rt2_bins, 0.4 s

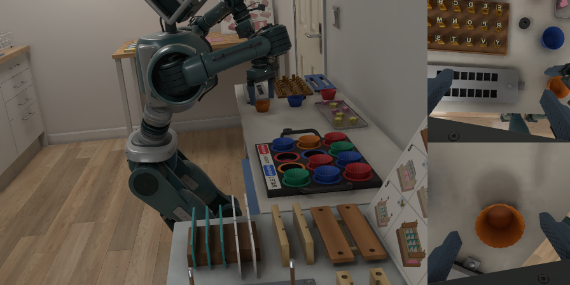R 326 119 909, -1 0 -100, -71 -71 0, 98. L 336 299 1069, 37 -6 -93, -16 -99 1, 110. Base. Camera 174 -1610 1403, -3 94 -35, 100 -1 -10

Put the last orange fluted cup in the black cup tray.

0 128 128 119 128 129 128 143 128 128 128 128 128 128 0 128 128 128
